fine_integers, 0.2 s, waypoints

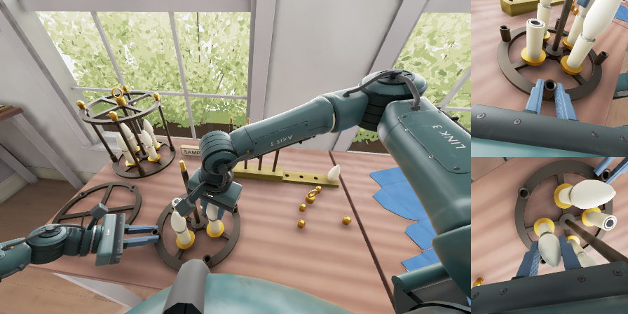R 368 -12 116, 8 12 -99, 55 82 14, 33. L 382 163 33, 15 -85 -50, -98 -18 0, 20. Base. Camera 112 -18 519, 74 -16 -66, -21 -98 0
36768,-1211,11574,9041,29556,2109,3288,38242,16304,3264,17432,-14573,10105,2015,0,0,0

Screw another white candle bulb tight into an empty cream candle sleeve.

36771,-1208,11502,11581,28630,2028,2635,38298,16278,3287,17519,-14538,10171,1557,16,-2,-5
